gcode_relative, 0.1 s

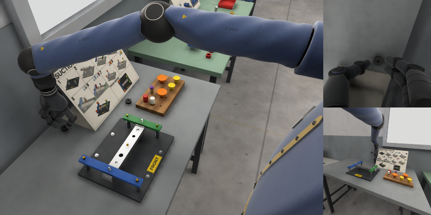R 957 165 47, 0 0 -100, 92 38 0, 37, tips 0 -30 176, 15 30 177, -15 29 178. Base. Camera 180 466 856, 43 -56 -71, -79 -61 0

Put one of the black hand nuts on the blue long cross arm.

G91 G1 X0.1 Y0.6 Z-6.0 A0.0 B0.0 C0.0 S30.8
M100 (thumb) 0.0 3.0 -1.1
M100 (index) 0.0 -1.6 -1.2
M100 (middle) 0.0 -1.8 -1.2
